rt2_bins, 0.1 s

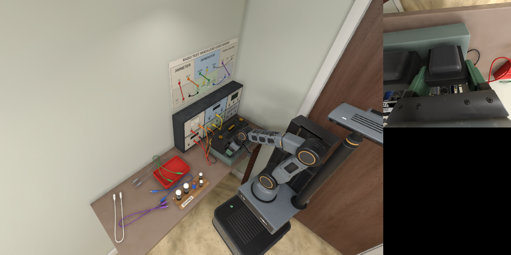R 113 -278 109, 10 -30 -95, 95 32 0, 68. Base. Camera 767 248 1039, -40 -62 -68, -84 54 1

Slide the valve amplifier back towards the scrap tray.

0 131 129 128 128 128 127 100 128 128 128
